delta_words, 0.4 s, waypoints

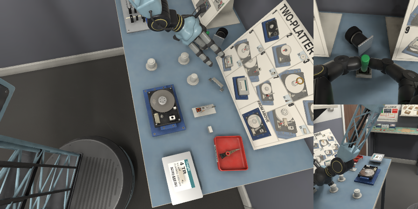R 221 600 557, 79 58 17, 22 -1 -98, 9, tips 0 -19 158, 30 122 159, 0 13 159, -30 122 159. Camera 658, -1 93 37, 100 1 0

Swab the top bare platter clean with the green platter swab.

R up 5 close 9t500513492i500487509m500479487r500488510
